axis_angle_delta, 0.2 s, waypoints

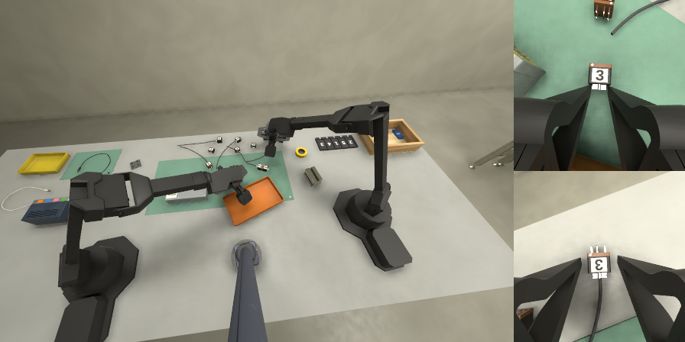R 509 -233 16, 46 -20 -87, -41 -91 0, 43. L 309 42 15, 43 26 -86, 50 -87 -1, 20. Camera -90 -15 655, 55 -12 -83, -21 -98 0

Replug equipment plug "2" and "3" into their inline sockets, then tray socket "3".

right rotation: 0.92 -0.38 -0.03 0.1
left position: 0.3 0.2 -0.2; rotation: 0.52 0.38 0.77 0.1
